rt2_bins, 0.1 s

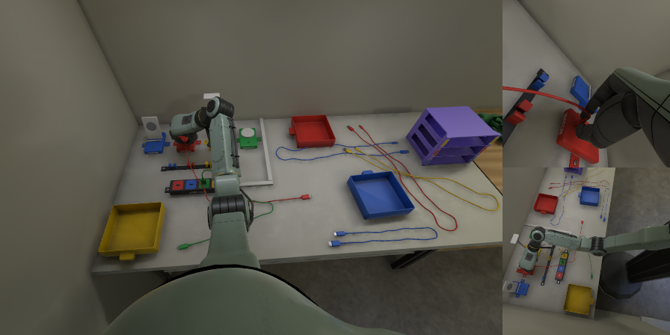R 811 36 57, 36 9 -93, 31 93 21, 1, tips 19 42 149, 22 70 150, 8 54 76, -14 51 68. Base. Head -17 51. Camera 102 -22 720, 60 -18 -78, -29 -96 0

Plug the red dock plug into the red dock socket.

0 128 128 128 128 128 128 255 128 128 128 128 128 128 128 128 128 128 128 128 128 128 128 128 128
